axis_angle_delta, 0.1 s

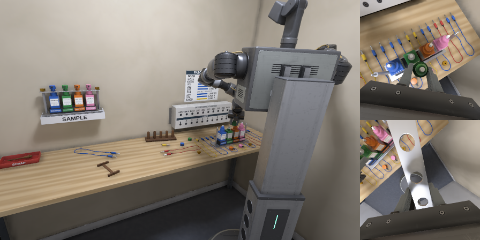R 400 -222 1151, 0 0 -100, 1 -100 0, 43. L 518 24 993, 49 -12 -87, -24 -97 0, 34. Base. Camera -852 495 1477, 94 -4 -33, -2 -100 5

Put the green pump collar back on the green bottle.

right position: 0.0 0.0 0.1; gripper: 3.3
left position: 2.6 1.2 0.1; rotation: 0.04 -0.02 1.00 0.6; gripper: 2.4
base: 0.0 0.0 0.0
